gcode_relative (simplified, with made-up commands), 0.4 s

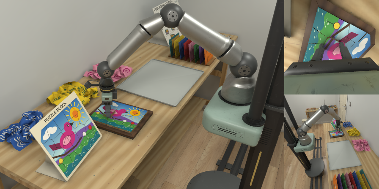R 558 303 845, 0 0 -100, 56 -83 0, 44. Base. Camera -132 1209 1651, 41 -74 -53, -87 -49 1

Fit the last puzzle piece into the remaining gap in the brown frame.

G91 G1 X0.1 Y0.1 Z-7.2 A0.0 B0.0 C0.0 S41.0
